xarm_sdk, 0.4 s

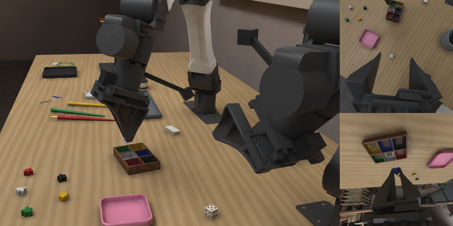R 341 -18 72, 35 7 -94, -17 99 1, 15. L 217 200 156, 24 -58 -78, -96 -24 -12, 75. Camera 482 686 378, -29 -90 -34, -95 30 2
right.set_servo_cartesian([341.2, -17.6, 72.0, 179.3, 20.7, -170.5])
right.set_gripper_position(168)
left.set_servo_cartesian([217.0, 199.8, 155.6, -171.5, -37.9, -81.4])
left.set_gripper_position(850)

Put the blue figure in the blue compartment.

right.set_servo_cartesian([306.7, -35.8, 52.9, 179.4, 19.8, -172.4])
right.set_gripper_position(54)
